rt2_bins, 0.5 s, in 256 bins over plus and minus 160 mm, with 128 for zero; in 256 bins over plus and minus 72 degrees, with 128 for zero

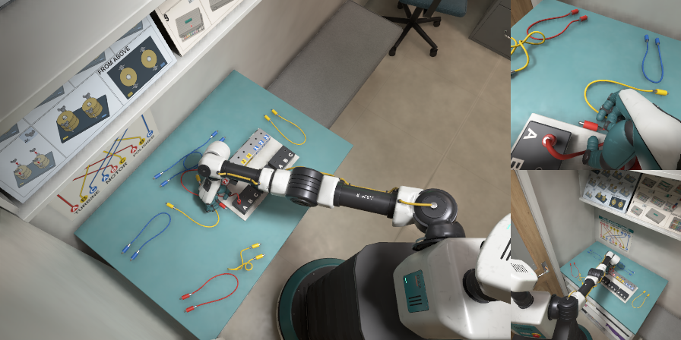R 553 -343 9, -39 8 -92, 70 68 -24, 15, tips 17 25 106, 17 67 108, 6 43 74, -10 40 66, -22 39 58. Base. Camera 497 86 1272, -5 -41 -91, -100 0 5

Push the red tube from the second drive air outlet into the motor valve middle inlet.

0 130 129 139 128 128 128 216 128 128 128 128 128 128 128 128 128 128 128 128 128 128 129 128 128 128
